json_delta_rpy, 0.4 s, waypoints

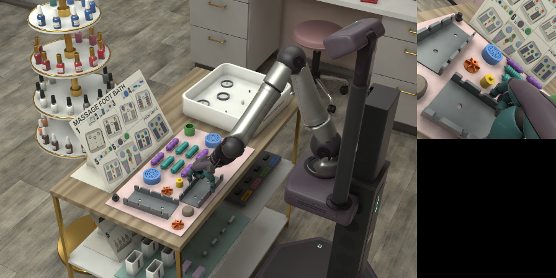R 408 291 33, 0 0 -100, 100 2 0, 52, tips 15 1 125, 15 92 126, 6 44 71, -10 40 63, -21 39 57. Base. Camera -449 1700 1474, 41 -69 -60, -86 -51 0

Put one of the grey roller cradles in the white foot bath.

{"arm": {"position": {"x": 6.2, "y": -25.0, "z": 49.4}, "rotation": {"roll": 0.2, "pitch": 0.3, "yaw": -7.6}, "grip": 0.39, "thumb": {"thumb_x": 0.8, "thumb_y": 21.4, "thumb_z": -0.2}, "index": {"index_x": 1.1, "index_y": -21.7, "index_z": -0.2}, "middle": {"middle_x": 0.0, "middle_y": 0.0, "middle_z": -5.0}, "ring": {"ring_x": 0.1, "ring_y": 0.0, "ring_z": -5.0}, "little": {"little_x": 0.1, "little_y": 0.8, "little_z": -4.0}}, "base": {"forward": -0.3, "left": 0.2, "turn_left": 0.0}}
